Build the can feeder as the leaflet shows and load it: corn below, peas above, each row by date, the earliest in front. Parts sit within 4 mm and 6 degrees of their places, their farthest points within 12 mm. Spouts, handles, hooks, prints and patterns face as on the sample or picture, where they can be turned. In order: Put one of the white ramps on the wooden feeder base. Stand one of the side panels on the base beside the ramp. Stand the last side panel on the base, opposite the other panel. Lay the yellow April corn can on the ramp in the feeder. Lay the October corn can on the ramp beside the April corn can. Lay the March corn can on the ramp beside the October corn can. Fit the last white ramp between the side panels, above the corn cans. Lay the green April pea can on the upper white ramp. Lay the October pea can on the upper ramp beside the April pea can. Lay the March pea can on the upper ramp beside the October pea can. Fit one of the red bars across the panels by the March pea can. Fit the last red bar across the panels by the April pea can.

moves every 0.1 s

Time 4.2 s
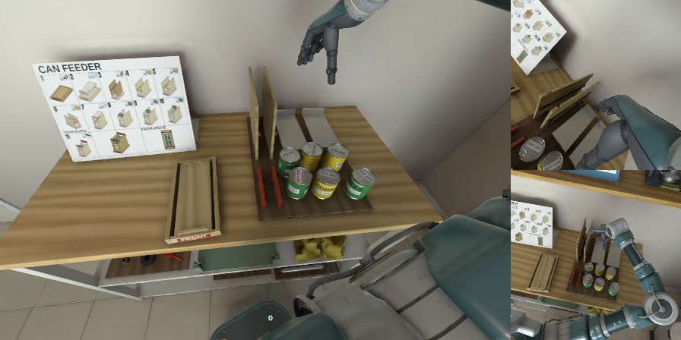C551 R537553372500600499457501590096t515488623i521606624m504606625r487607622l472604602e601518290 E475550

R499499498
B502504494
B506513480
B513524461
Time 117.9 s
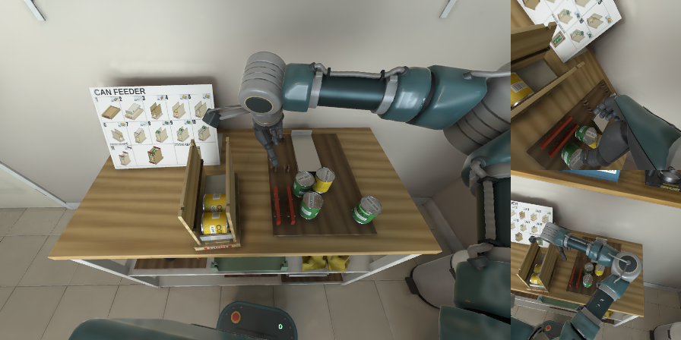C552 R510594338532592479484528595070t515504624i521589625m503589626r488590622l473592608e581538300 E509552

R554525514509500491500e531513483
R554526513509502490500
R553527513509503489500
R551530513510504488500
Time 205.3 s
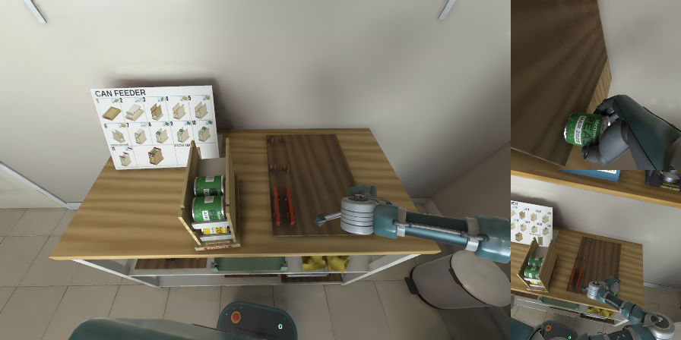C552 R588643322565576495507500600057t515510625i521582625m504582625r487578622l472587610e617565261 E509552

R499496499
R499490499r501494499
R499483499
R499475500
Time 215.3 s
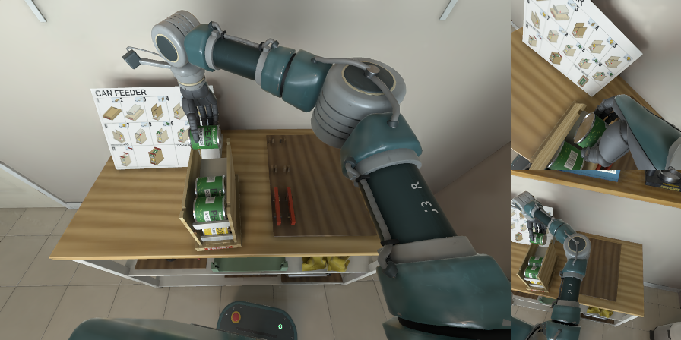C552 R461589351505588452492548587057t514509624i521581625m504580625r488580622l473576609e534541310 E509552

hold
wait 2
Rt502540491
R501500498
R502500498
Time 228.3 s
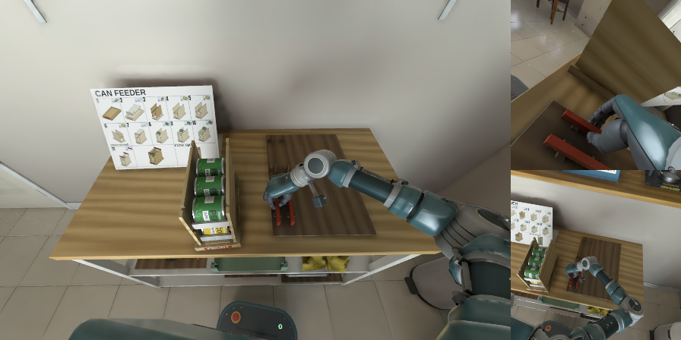C552 R517649330501600500400501498006t515535624i525556626m507557625r490540562l479539556e599587278 E509552

R496476501500503500500r500500497l500500498
R494465503499508500500
R491455505499512499500r500501497l500501498
R486448507499516499500
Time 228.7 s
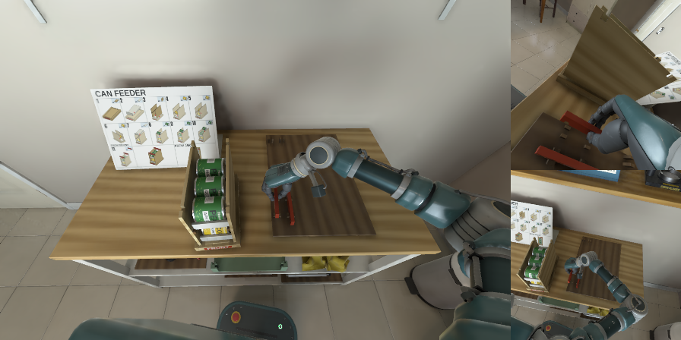C552 R515635331501600499400501508006t515535624i524555626m507557625r490540559l479540553e600581280 E509552

R482444509499518500500e499475512
R479444512498520501500r500501498l500501498e495472516
R477445513498520501500
R473446514498521501500
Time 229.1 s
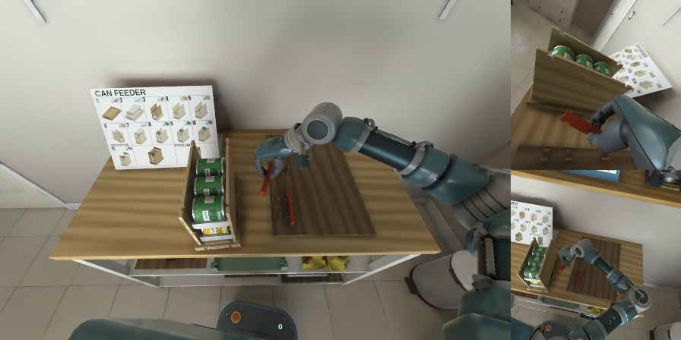C552 R507611336500600496407502536006t515535624i524555626m507557625r490541557l478541551e598569287 E509552

R470448515499522501500r499502499l500501500
R465453516499524501500
R461460517500526501500
R455469518501528500500
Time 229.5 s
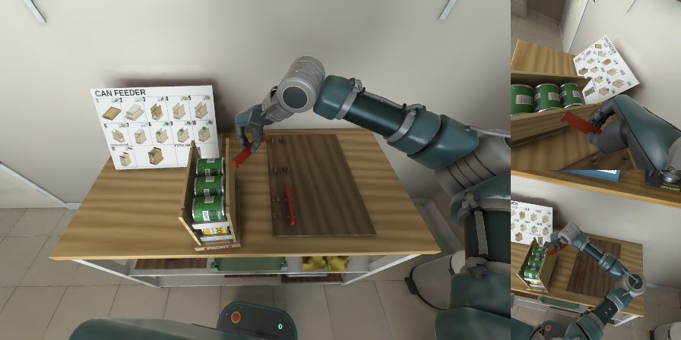C552 R493591344498600496425501566006t515535624i524555626m507557625r490543556l478542551e587558297 E509552

R452478517501529500500
R452489516501530499500e447476524
R455498514502530498500e445481520
R463506511502527498500
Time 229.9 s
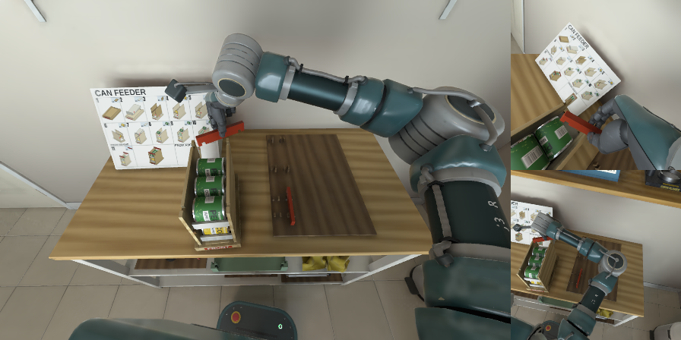C552 R474585351498600499460500592006t515535624i524555626m507557625r490543556l478542551e565548308 E509552

R472512508500523498500
R483513505500517499500
R489512502500512499500
R495509500500508499500
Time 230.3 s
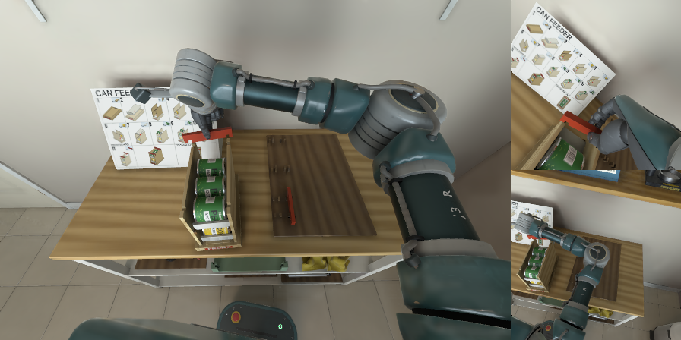C552 R466591354500600500486500599006t515535624i524555626m507557625r490543556l478542551e551548311 E509552

R497505499500504500500
R499502499500502500500t504516494i497488495
hold
hold
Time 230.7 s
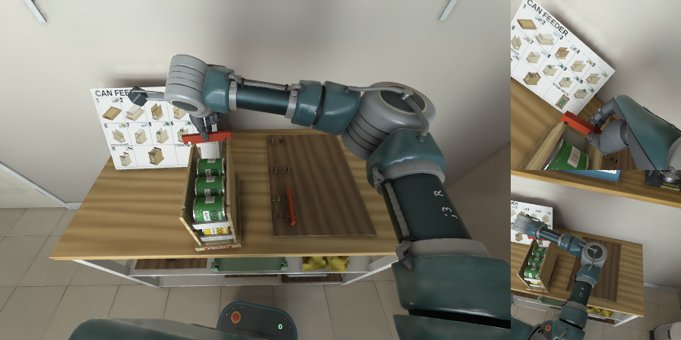C552 R465592354501600499490501600006t515535624i524555626m507557625r490543556l478542551e549549311 E509552

hold
R500502499501502500500
R501505499502504500500
R501509499502504500500
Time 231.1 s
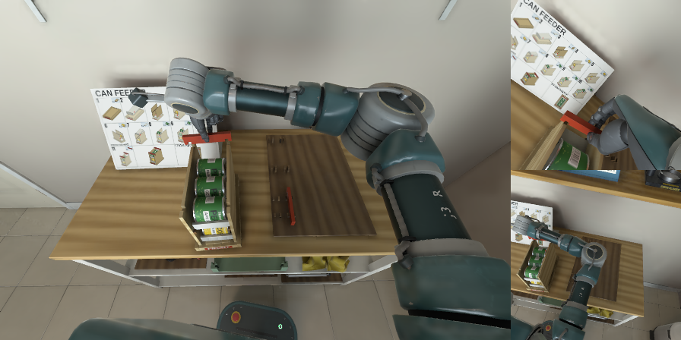C552 R465593354501600501493499600006t515534624i524555626m507556625r490543556l478542551e549550311 E509552

R501511499502503500500
R501511499501502500500
R500510500
R500507499
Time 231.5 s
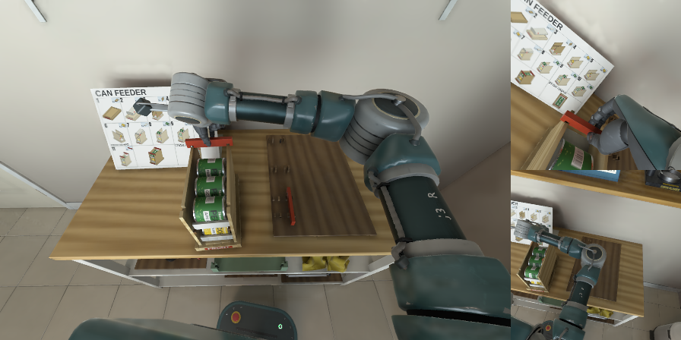C552 R466597355500600502496498600006t515534624i524555626m507556625r490543556l478542551e549552311 E509552

R499504499
R499502499
hold
hold
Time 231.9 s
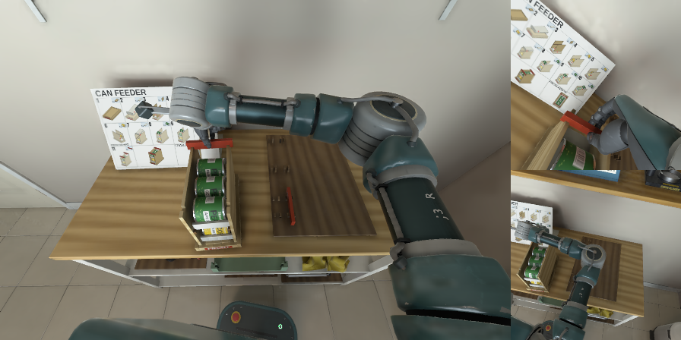C552 R465599355500600502496498600006t515535624i524555626m507556625r490543556l478542551e549553311 E509552

hold
R500501499t504520493i497486494m499493497
R499503499t505530487i496481491m499488494
R499506499t506532485m499487493
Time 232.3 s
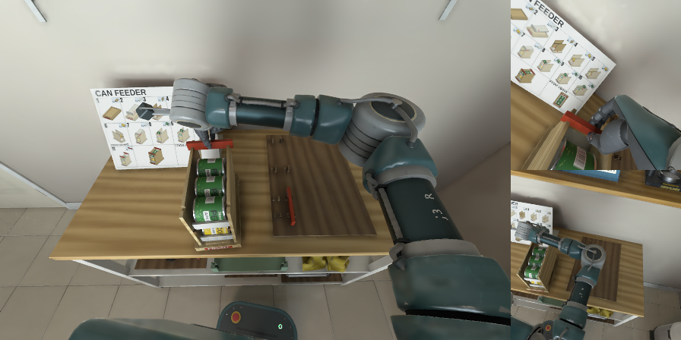C552 R465600355500600502496498600005t515535624i522555626m507556625r490543556l478542551e549553311 E509552

R499507499t506533485i496480490m499486493e500502500
R500508498i498479490e501502500
R500509498e501503500
R500510498
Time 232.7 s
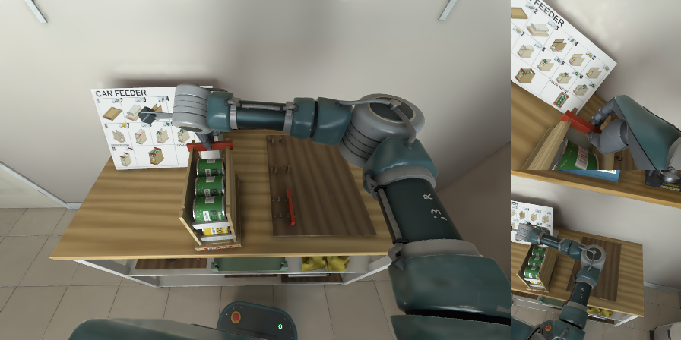C552 R465602355500600503496497600005t515535624i522555626m508556624r490543556l478542551e549554312 E509552

R500511498
R500512498
Rt504533485i498481492m497486493
hold
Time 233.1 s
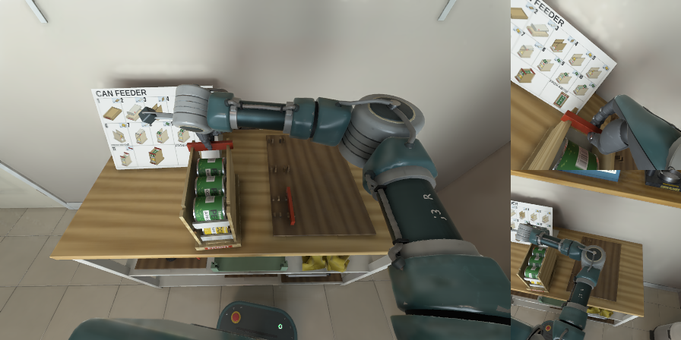C552 R465602356500600503496497600005t514535624i518555626m508556624r490543556l478542551e549554312 E509552

hold
hold
R499506499t504526490i502483493m498490495
R499502499t501509497i501495498m499496498
R499502499t500499500i500501500m501500500
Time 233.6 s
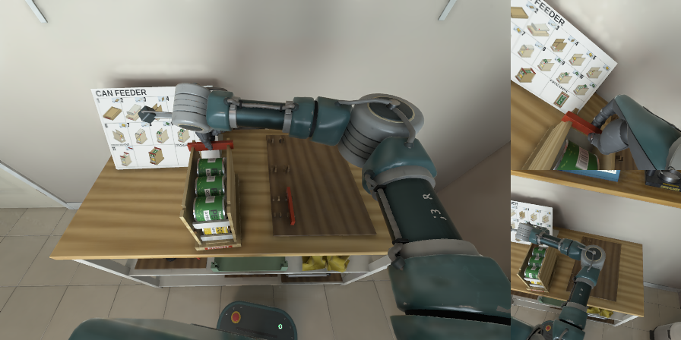C552 R465602355500600503496497600006t513534624i518555626m507556624r490543556l478542551e549554312 E509552

Rt500499500i499501500m501501500
Rt500499500i499502500m501502500
R499499498t501499500i499503500m500503500
R499490499501500501500t501496499i500509500m500506500r500498502l500499502
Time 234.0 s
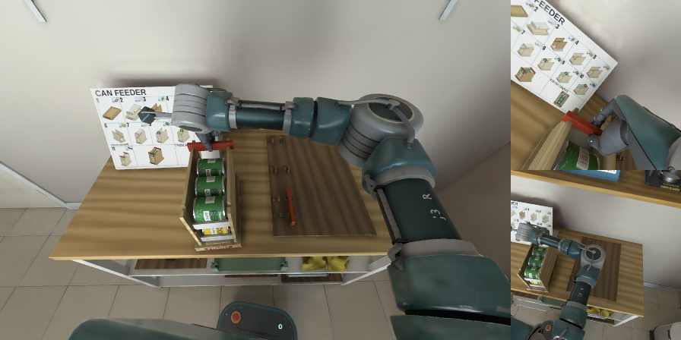C552 R465602355500600502496498600011t513532624i518556626m507558624r490543556l478542551e549554311 E509552

R500481499501499501500t502492500i502512501m500509501r500499504l500499503
R504477497501495500500t501495500i504510500r501497504l501498505
R508478495500491500500m499504501r500499506l501499503
R518482490498484500500t501500500m499501500r500500504
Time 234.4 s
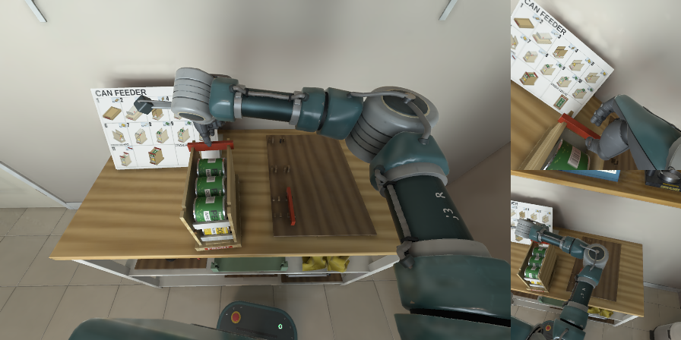C552 R467594354499600503489497599026t514526624i521567626m507567625r490540561l478540556e553550311 E509552

R529487486497477500500i502500500r500500504l500500502e546498490
R541496481497471500500e560505483
R548507478497468499500i502500500r500500502e563512477
R552519478498467499500l500500501e562519471
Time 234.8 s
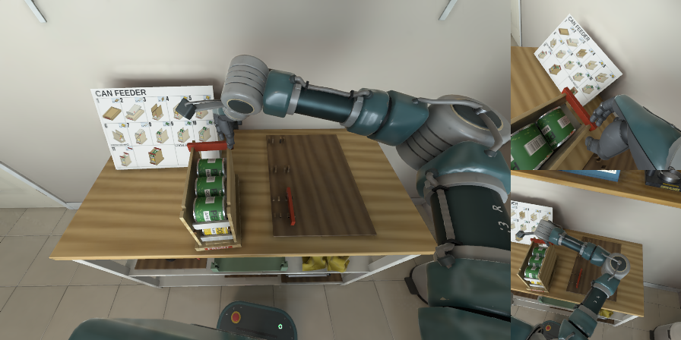C552 R483592347500600498451502587027t515526624i523567626m506567625r490540565l478540558e575552304 E509552

R551528479498468499500r500500501e557524467
R550535481498470499500l501500501e548525466
R547540483498471499500e542525465
R545544484499472499500e533525467
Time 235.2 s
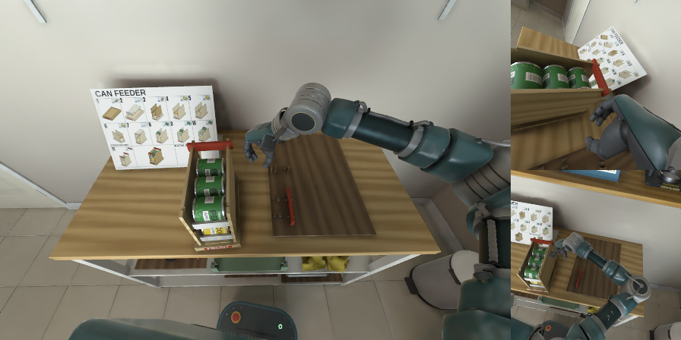C552 R504606339502600496418504557027t515526624i524568626m506567625r490540566l479540559e596562290 E509552

R543546485501474499500l500499501e526525469
R540549486501474500500e521525471
R537550487501474500500e514522477
R530547489502476500500
